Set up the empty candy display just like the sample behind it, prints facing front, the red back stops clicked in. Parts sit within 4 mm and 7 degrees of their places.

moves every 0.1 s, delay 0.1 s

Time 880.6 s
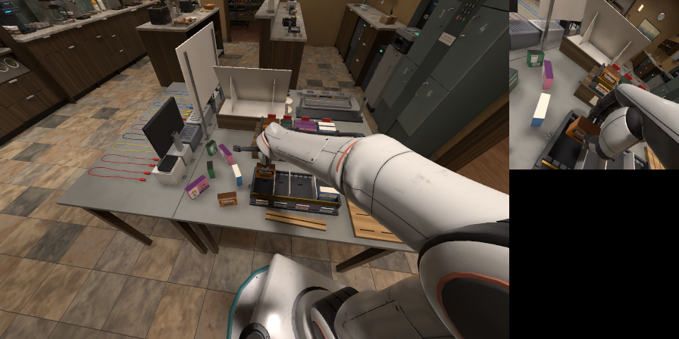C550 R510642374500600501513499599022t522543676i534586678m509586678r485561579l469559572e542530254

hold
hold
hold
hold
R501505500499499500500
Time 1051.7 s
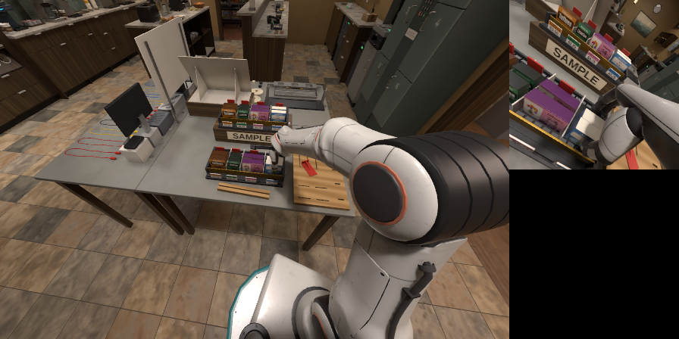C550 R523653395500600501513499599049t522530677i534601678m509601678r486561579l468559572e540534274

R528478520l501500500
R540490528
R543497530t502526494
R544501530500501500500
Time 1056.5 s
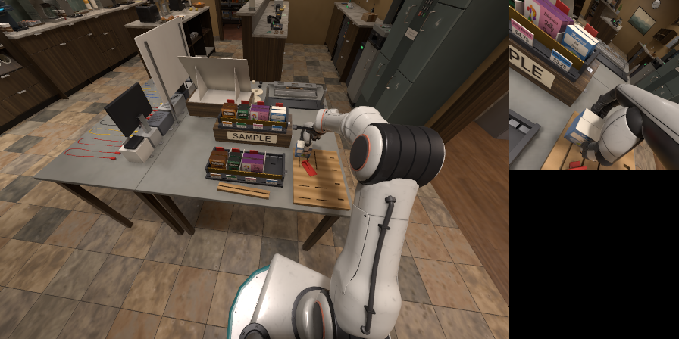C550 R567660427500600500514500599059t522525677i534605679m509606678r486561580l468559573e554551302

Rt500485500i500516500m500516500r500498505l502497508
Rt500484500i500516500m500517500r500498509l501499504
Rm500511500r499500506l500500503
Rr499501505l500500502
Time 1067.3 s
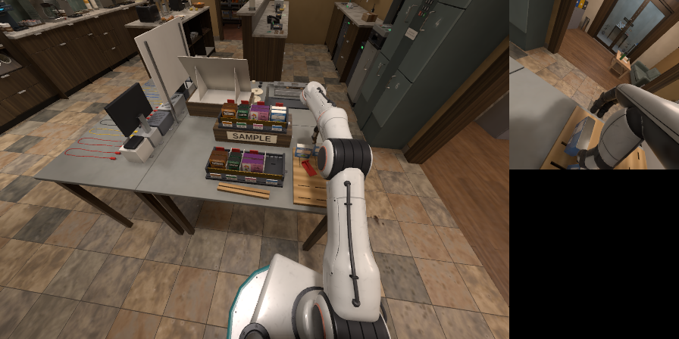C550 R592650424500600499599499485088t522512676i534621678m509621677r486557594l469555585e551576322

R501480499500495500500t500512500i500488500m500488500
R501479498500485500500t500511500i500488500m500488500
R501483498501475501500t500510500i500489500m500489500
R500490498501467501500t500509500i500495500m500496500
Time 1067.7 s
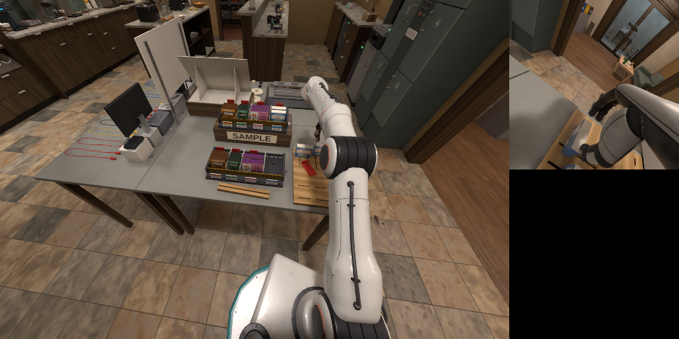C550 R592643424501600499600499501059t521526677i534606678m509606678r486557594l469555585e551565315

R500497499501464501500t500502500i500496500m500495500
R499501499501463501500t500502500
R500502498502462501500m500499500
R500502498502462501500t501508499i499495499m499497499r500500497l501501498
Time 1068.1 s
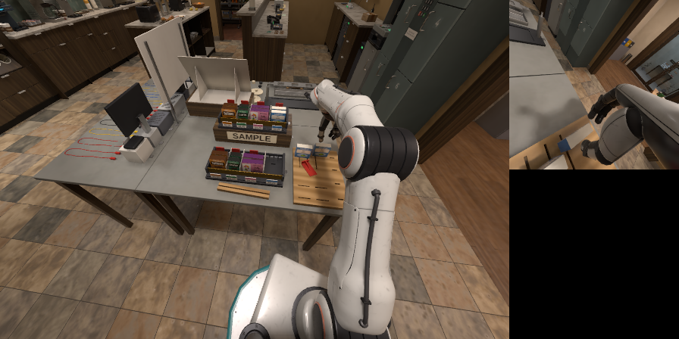C550 R592642425501600498585501553048t521531677i534600678m509600678r486557594l469555585e554552303

R500501499502466502500t500501500i499499500m499500500r500500499l501500500
R500502499502471502500t500506499i499497499m500496499r500500498l501500499
R501502499502474502500t499498501i500502501m500501501r500500501l500500501
R501502499502476501500r500500501
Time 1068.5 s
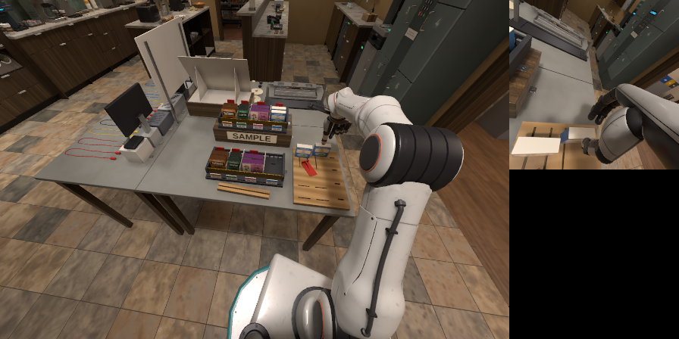C550 R592644425501600498550501587040t522536676i533597677m509598677r486557592l470555584e558548298

R501504499501478501500m500502501l500500501
R500506499501480502500t500499500
R501508499501484502500
R501508499502490501500
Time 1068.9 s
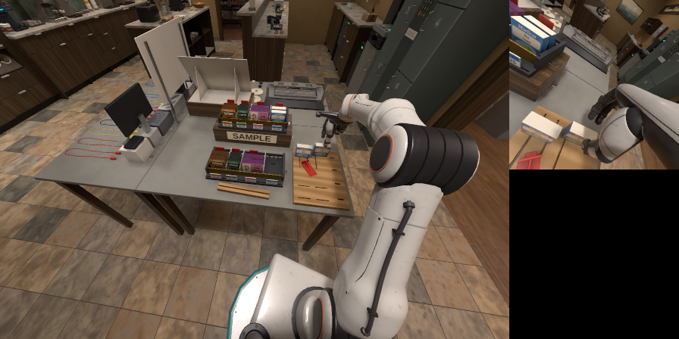C550 R592646425501600499520501598044t521533677i533599679m509599678r486557594l470555585e562550298

R501505499501495501500
hold
hold
hold
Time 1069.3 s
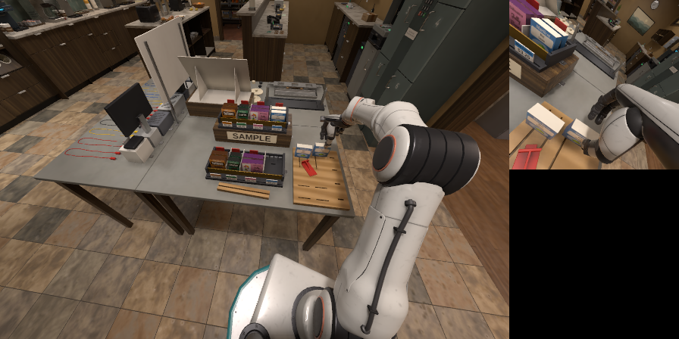C550 R592648425500600499513501599045t521533677i533599679m509599678r486557594l470555585e563550299

hold
R500504499501502500500
R499509500501503500500
R499514500
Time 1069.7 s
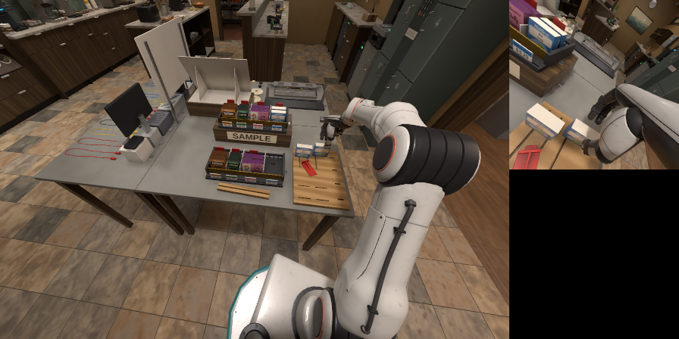C550 R592650425500600500515500599045t521533677i533599679m509599678r486557594l470555585e562550299

R500515499
R500513499
R500508499
R500504499
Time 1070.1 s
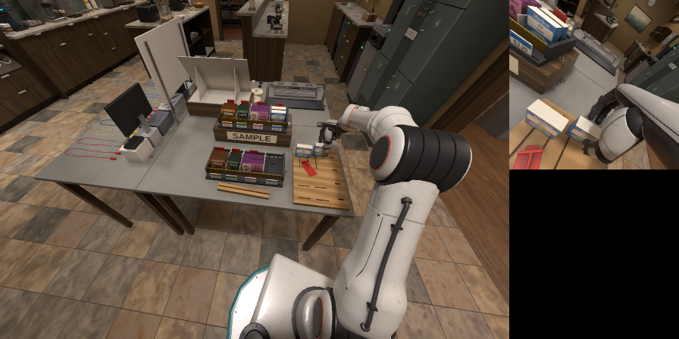C550 R592656425500600500516500599045t521533677i533599679m509599678r486557594l470555585e563552301

hold
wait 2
Rt500506500i500493500m500495500
hold
Rt500506500i500493500m500495500
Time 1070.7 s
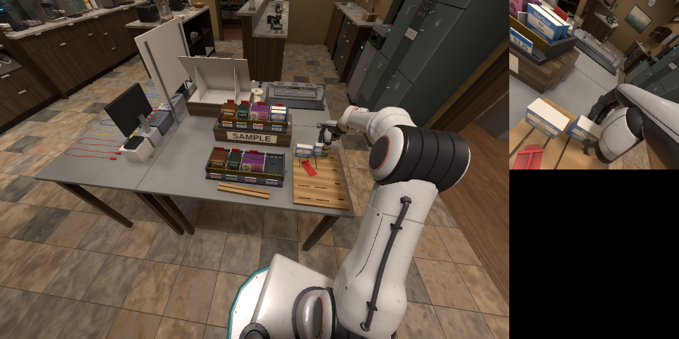C550 R592657425500600500516500599039t521536677i533596679m509597678r486557594l470555585e563552301

Rt500505500i500493500m500495500
Rt500505500i500493500m500495500
Rt500505500i500493499m500495500
Rt500500499i500498499m500495500
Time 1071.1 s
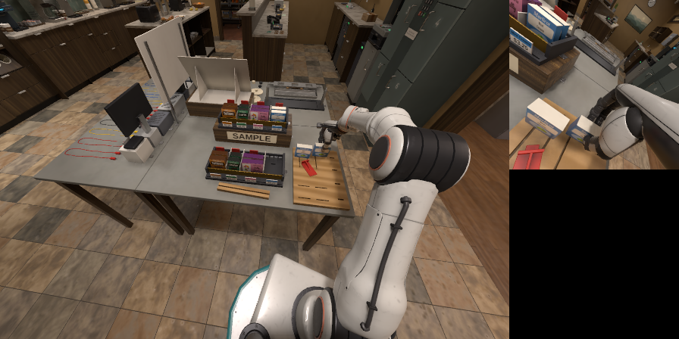C550 R592657425500600500516500599026t521542677i534588679m509591678r486557594l470555585e563552301

Rm500495500
Rt501506499i500496499m500499499
Rt501515497i499492498m500497498r500500497l500501497
Rt502523494i499490497m500494496r500500496l501500496
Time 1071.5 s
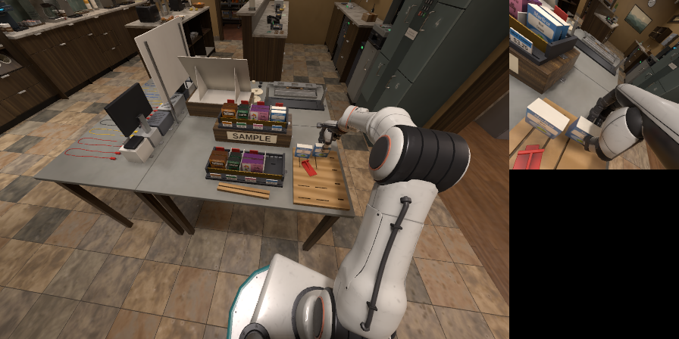C550 R592657425500600500516500599025t521541677i534586678m509588678r486557594l470555585e563552301

Rt502523493i498489496m500491496r500500496l501501496
Rt502521494r500500496l501501496
Rr500500496
Ri498488497r500501496l500501497
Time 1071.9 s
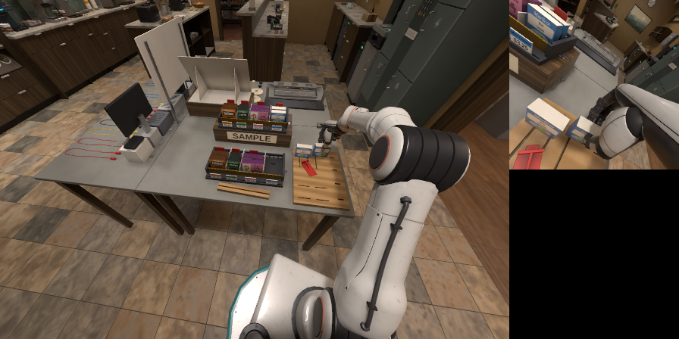C550 R592657425500600500516500599022t521544676i534586678m510588678r486557588l470557579e563552301

Rr500501496l500501497
hold
R500495498t503521494r499501496l500501497
R500488498
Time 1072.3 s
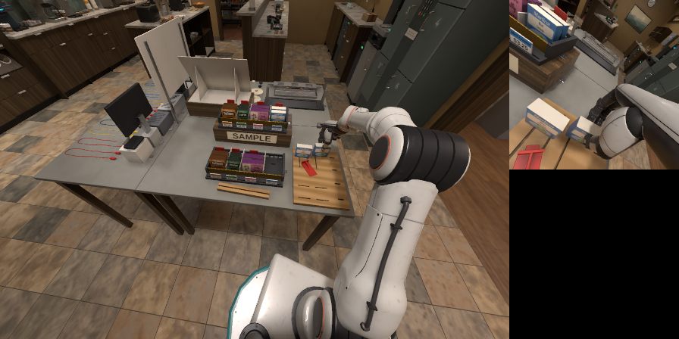C550 R592657425500600500516500599022t521544676i534586679m510588678r486558584l470558576e563552301

R501476499r500501497l500501497
R501465500r500502498
R500456499
R499451499
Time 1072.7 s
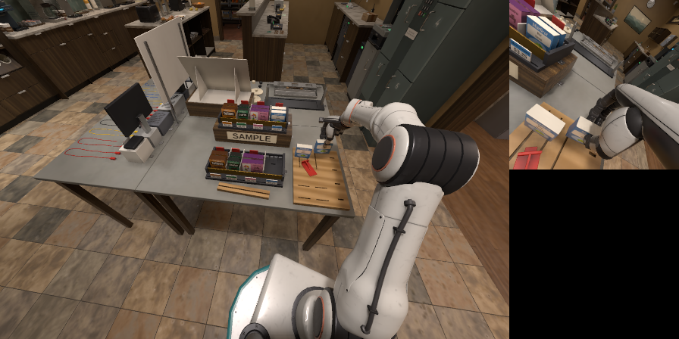C550 R592645425500600501516499599022t521544676i534586679m510588678r486560580l469559573e562549297

R489457494r499502499
R471473486
R458490479
R454498477
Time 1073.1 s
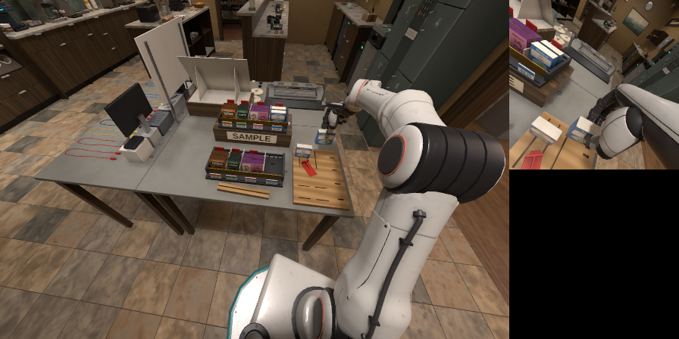C550 R583631421500600501516499599022t521544676i534586679m510588678r485561580l469559572e556542289

R454502477
R454504478
R454505478
R454506477
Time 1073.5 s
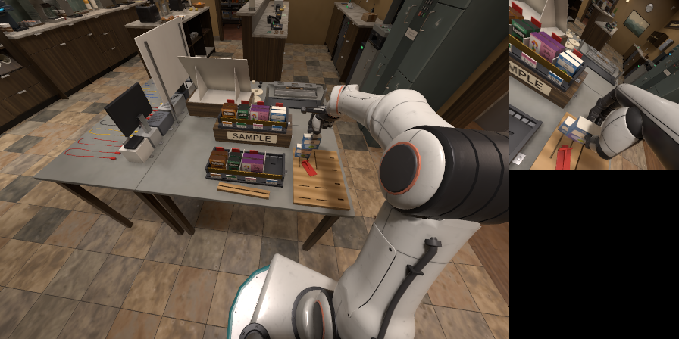C550 R563632412501600501516499599022t521544676i534586679m510588678r485561580l469559572e549537279

R454506477
R454505478t504521494
R454505478499500501500
R454506477
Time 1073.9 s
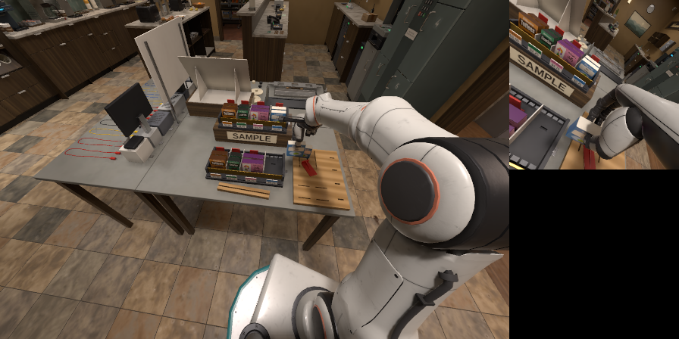C550 R543635403500600501516499599022t521544676i534586679m510588678r485561580l469559572e544534272

R458508479
R463509481
R472509486
R481509490
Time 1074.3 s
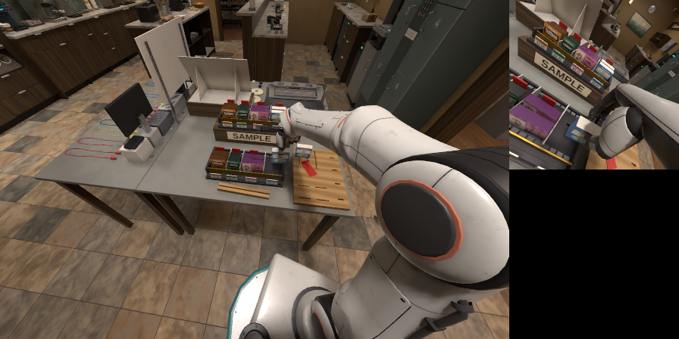C550 R526639395500600501516499599022t521544677i534586679m510588677r485561580l469559572e541533268

R490507494
hold
R500500498
R501499499
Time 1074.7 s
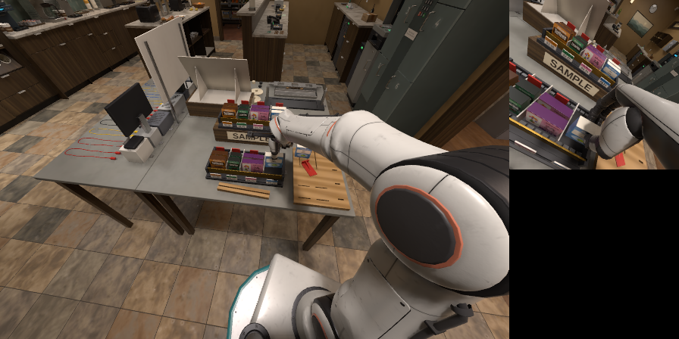C550 R521642393500600500516500599022t521544677i534586679m510588677r485561580l469559572e541533268

hold
R501502500
R501507500500500501500
R501514500
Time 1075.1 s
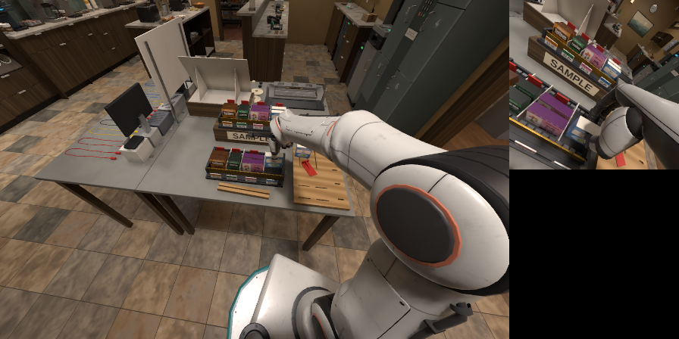C550 R522643393499600500516500599022t521544677i534586679m510588677r485561580l469559572e540533269

R501521500
R501524499
R501523499
R501518498
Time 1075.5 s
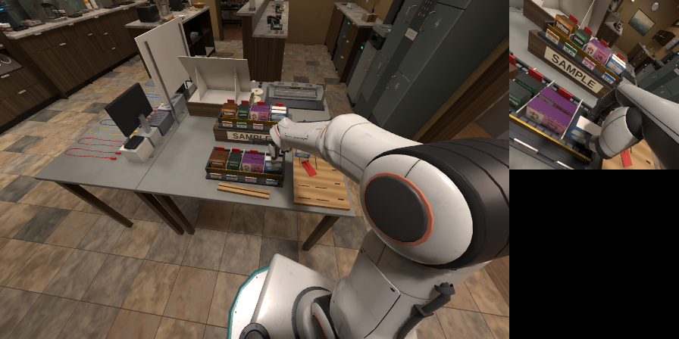C550 R522652393499600500516500599022t521544677i534586679m510588677r485561580l469559572e540535274

R501513499
R500507499
R500502499
hold
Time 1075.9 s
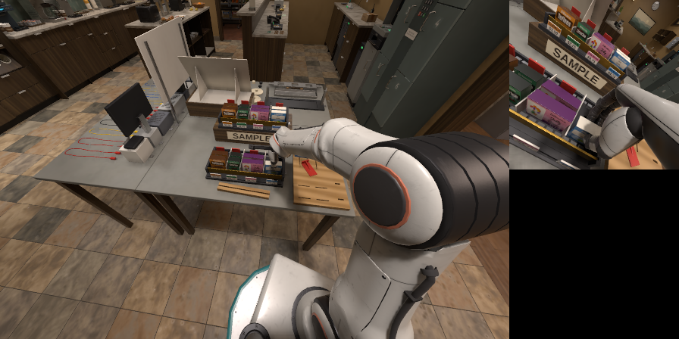C550 R522658393499600500516500599022t521544677i534586679m510588677r485561580l469559572e539535276

hold
Rt502510497i499494498m499496498
Rt499500500i500499500m500499500
Rt500499500i500501500m500501500
Rt500499500i500502500m500502500
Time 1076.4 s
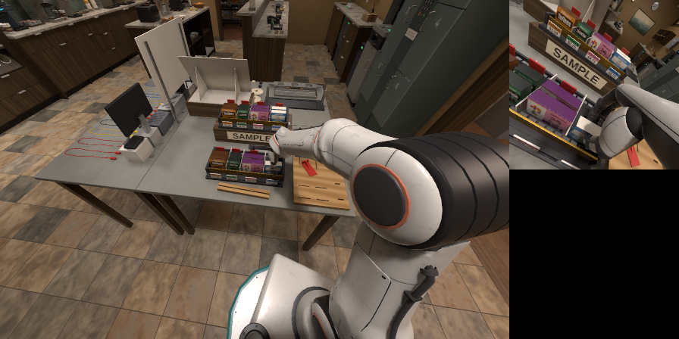C550 R522658393499600500516500599025t521542677i534587679m509588678r485561580l469559572e539535276

Rt500499500i500503500m500503500
Rt500498500i500503500m500503500
Rt500496500i500507500m500504500r500497504l501498504
Rt500497500i499505499m500502500r500498504l500498504
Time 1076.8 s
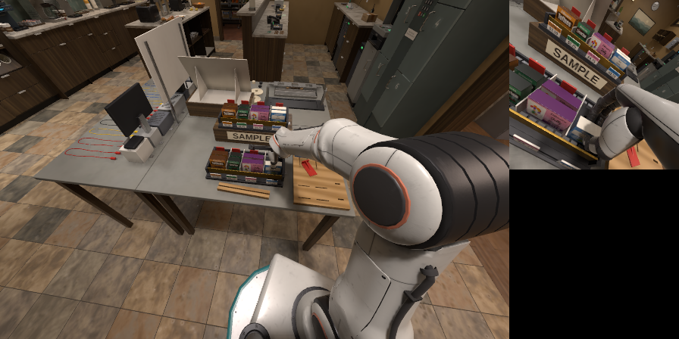C550 R522658393499600500516500599030t521540677i534590679m509592678r485561580l469559572e539535276

Rt500499500r500497509l501497508
Rt501502500r500500506
R501496499r500499504l501500505
R501491499i500499500r500500503l501500502
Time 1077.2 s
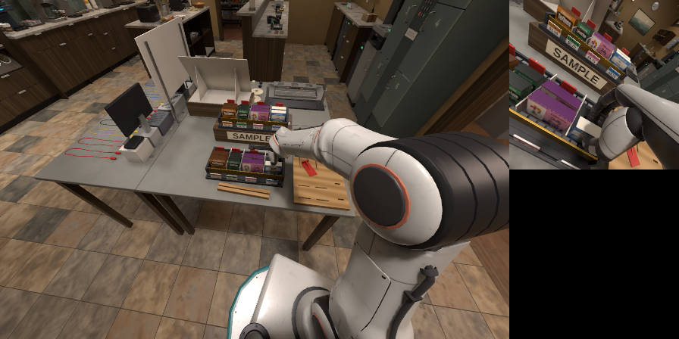C550 R522658393499600500516500599034t521539677i533594678m509594678r486558589l469556581e539535276

R500485499r500500503l501500503
R500482499r500500503
R500486499r500500503l500500502
R501493499r500499502
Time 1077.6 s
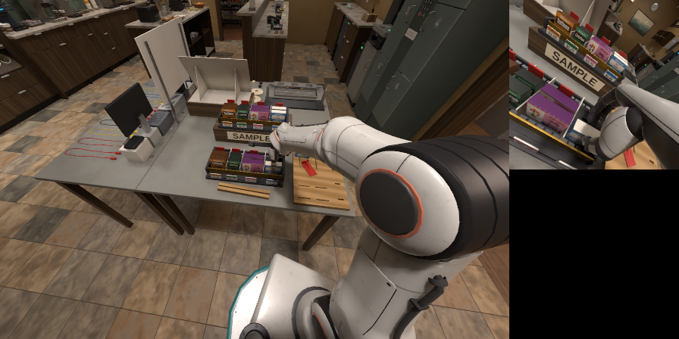C550 R522652393499600500516500599033t522539677i533594678m509594678r486558592l470556584e540534273

hold
hold
hold
R500491499t500494500i500505500m500506500
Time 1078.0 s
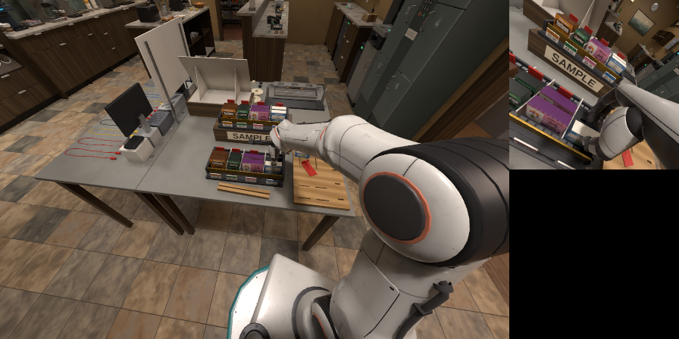C550 R522651393499600500516500599033t522539677i533593678m509594678r486557593l469556584e540534273

R502483501i500506500
R512479507
R524482514
R535488522
